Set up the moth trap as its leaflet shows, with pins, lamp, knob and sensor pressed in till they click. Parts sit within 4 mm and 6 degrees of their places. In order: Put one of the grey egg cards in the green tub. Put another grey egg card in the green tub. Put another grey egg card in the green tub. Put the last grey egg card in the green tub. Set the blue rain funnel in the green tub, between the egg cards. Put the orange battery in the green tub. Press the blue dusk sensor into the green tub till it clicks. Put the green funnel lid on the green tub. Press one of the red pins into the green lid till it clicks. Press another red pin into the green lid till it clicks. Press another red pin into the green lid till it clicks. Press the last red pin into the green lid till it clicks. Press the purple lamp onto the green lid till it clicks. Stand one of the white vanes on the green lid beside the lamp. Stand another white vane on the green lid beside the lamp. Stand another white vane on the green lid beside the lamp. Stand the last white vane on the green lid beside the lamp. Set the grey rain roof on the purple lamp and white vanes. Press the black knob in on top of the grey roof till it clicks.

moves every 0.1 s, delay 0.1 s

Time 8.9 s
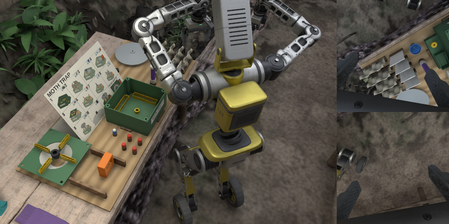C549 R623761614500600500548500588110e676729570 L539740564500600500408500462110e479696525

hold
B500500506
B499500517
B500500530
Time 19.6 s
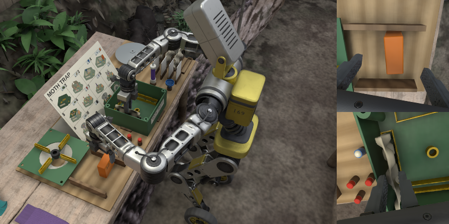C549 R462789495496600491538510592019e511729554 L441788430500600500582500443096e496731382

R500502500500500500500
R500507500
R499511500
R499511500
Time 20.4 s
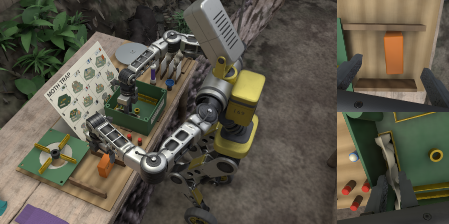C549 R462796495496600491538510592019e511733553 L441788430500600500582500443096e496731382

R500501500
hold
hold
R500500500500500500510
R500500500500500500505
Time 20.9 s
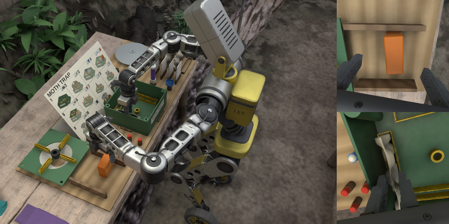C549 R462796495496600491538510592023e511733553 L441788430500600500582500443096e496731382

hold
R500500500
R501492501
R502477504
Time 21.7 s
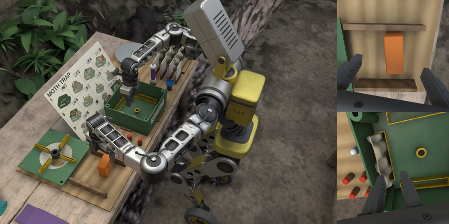C549 R466781504496600492531509595024e514724564 L441788430500600500582500443096e496731382

R522483545501483500500
R522488546502482500500
R522492546502481500503
R522495547502481500500
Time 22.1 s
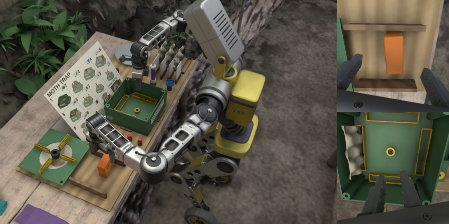C549 R476775523497600493504507600027e523721583 L441788430500600500582500443096e496731382

R523497547502481500503
R523499546502481500500
R522500546501482500503
R522501546501482500500
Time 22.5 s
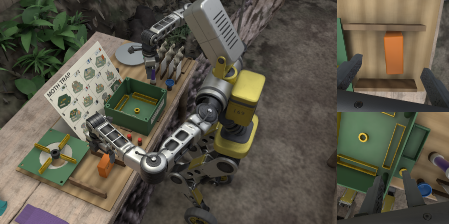C549 R487774543498600494477505597033e537723599 L441788430500600500582500443096e496731382

R522502546502482500503
R522503546502482500500
R522503546502481500500e539504523
R522503546502481500500e540503520
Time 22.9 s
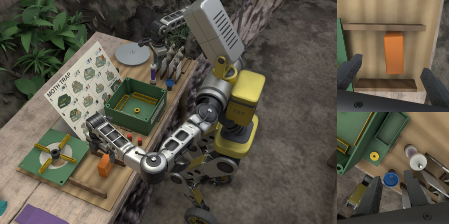C549 R497775563498600496450502587036e554725610 L441788430500600500582500443096e496731382

R522504546501482500500
R522505546501482500500
R522506546502482500500
R522507546502481500500
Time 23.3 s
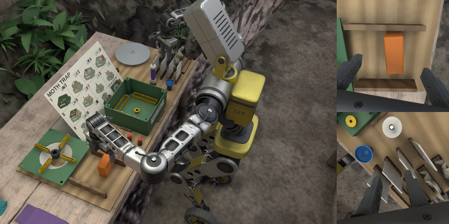C549 R508777583499600498429501570036e573729617 L441788430500600500582500443096e496731382

R522509546502481499500
R522511546501482499500
R521515544501483499500
R520520543502484500500
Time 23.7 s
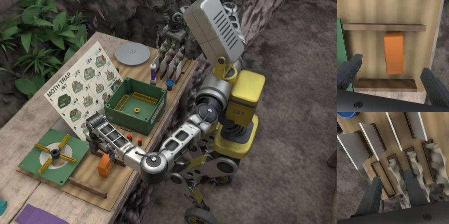C549 R518782602500600499413500549036e588733618 L441788430500600500582500443096e496731382

R516524534501488500500
R511525522
R505519511
R502508504501500500500
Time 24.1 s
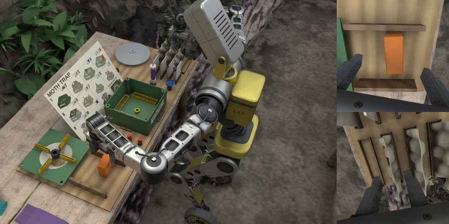C549 R523792613500600499408500539036e595736617 L441788430500600500582500443096e496731382

R500501500
hold
hold
R500500500
R500501500
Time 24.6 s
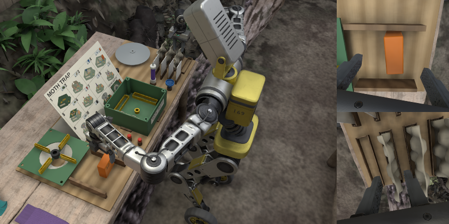C549 R523792613500600500408500539036e595736617 L441788430500600500582500443096e496731382

R500507499
R500512499
R500514499
R500512500
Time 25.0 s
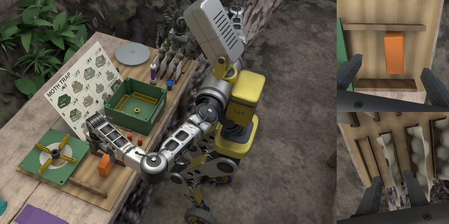C549 R523796613500600500408500539036e595736617 L441788430500600500582500443096e496731382

R500507500
hold
hold
R500500500500499500478
hold
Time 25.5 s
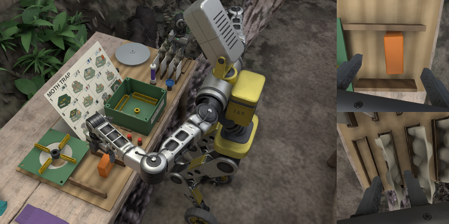C549 R523798613500600500408500539036e595737617 L441788430500600500582500443096e496731382

R500500500500500500500
hold
R500497500
R500484500
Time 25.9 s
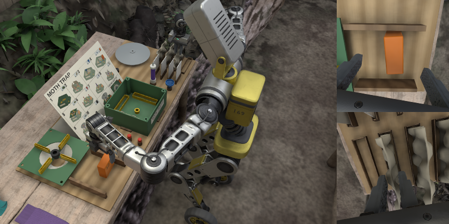C549 R523798613500600500408500538019e595737617 L441788430500600500582500443096e496731382

R499468499e501491500 Le500501500
R498455498
R496448495
R494447491
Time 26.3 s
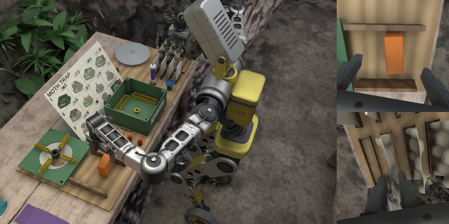C549 R523783612500600500408500538019e594733617 L441788430500600500582500443096e496731382

R490449486
R484453480500500500500
R479458473e468479497
R474469466500500501500
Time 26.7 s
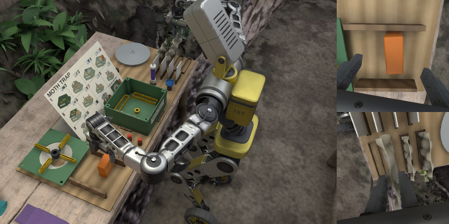C549 R517761605500600500408499538019e583726617 L441788430500600500582500443096e496731382

R470479461
R468489457500500502500
R467495456
R466498456500500502500
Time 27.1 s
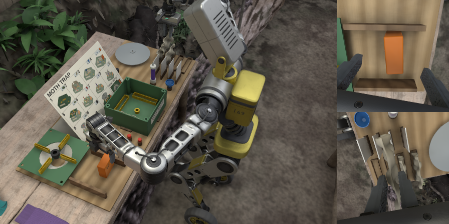C549 R503753588498600501408498538019e565720613 L441788430500600500582500443096e496731382

R466499456
R466500456501500502500e460489477
R467500456e461490474
R467499456500500502500e461491470
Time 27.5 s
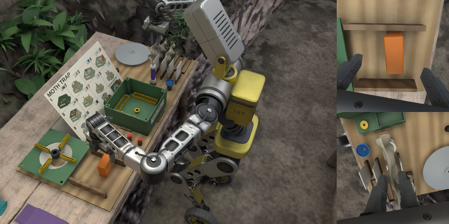C549 R488752569496600502408496539019e547715604 L441788430500600500582500443096e496731382

R466499456500500502500
R466499456
R466500456501500502500
R466503456
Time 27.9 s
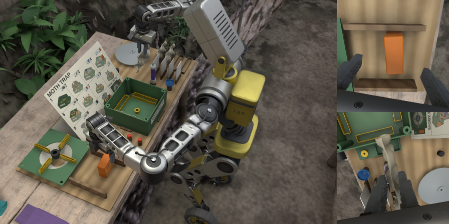C549 R472752550495600502408494539019e530713588 L441788430500600500582500443096e496731382

R467507457500500502500
R469517460500500502500
R472527464501500502500
R477537471
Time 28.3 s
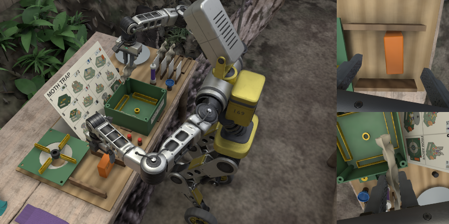C549 R458757532493600503408492539019e518716570 L441788430500600500582500443096e496731382

R482546478500500502500
R488551486
R493552492
R496544497
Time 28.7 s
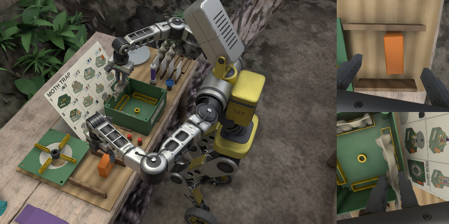C549 R451777523491600504408491539019e514726564 L441788430500600500582500443096e496731382

R498532499
R500517500
hold
hold
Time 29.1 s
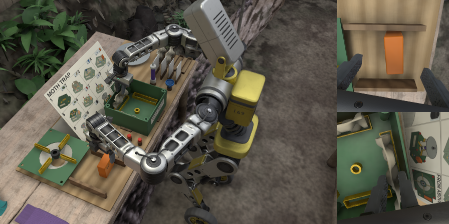C549 R450789523491600504408490539019e513731564 L441788430500600500582500443096e496731382

R500500500
R500501500
R500505500500499500500
R500509500
R499511500
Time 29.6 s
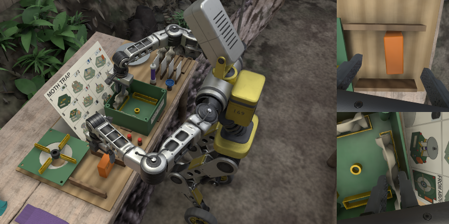C549 R450790523491600504408490538019e513732564 L441788430500600500582500443096e496731382

R499511500
R499512500
R500512500
R500508500
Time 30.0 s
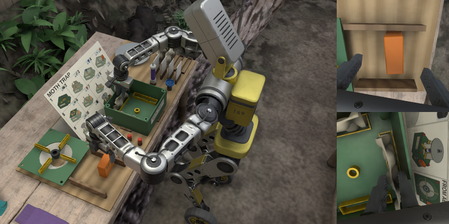C549 R450795523491600504408490538019e513735563 L441788430500600500582500443096e496731382

hold
hold
R500501500500500500510
R500501500500500500505
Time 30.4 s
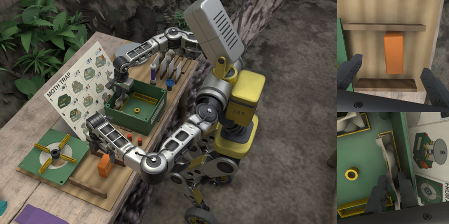C549 R450797523491600504408490538029e513735563 L441788430500600500582500443096e496731382

hold
hold
R501492501
R502477502
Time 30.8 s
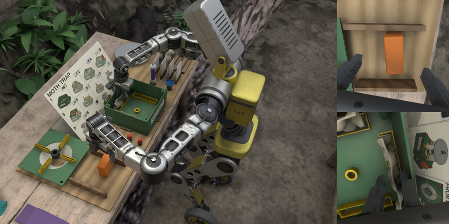C549 R450796523491600504408490538024e513734563 L441788430500600500582500443096e496731382

R506466509
R512462519
R518466531500500499500
R522474538499500498500
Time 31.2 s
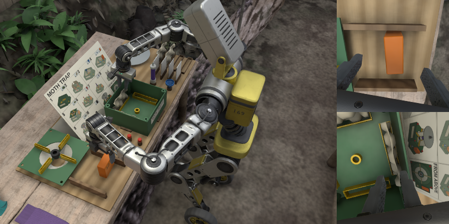C549 R455780531491600504408490538024e517726573 L441788430500600500582500443096e496731382

R525482543499500498503
R527488545
R527493546500500498504
R527496547e531496537
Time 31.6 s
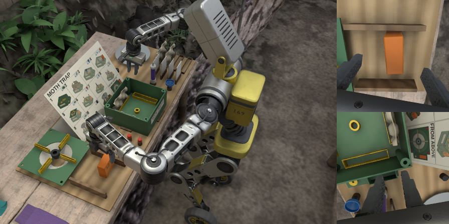C549 R467774549493600503408492538030e529724591 L441788430500600500582500443096e496731382

R528499547499500498504
R528500547499500498500
R527502547500501498504
R527503546500501498500
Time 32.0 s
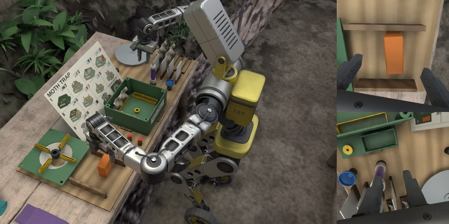C549 R480774570494600502408494538038e545724605 L441788430500600500582500443096e496731382

R528504546500500498500
R528505546500500498500
R527506546500500498500
R526507546499500498500
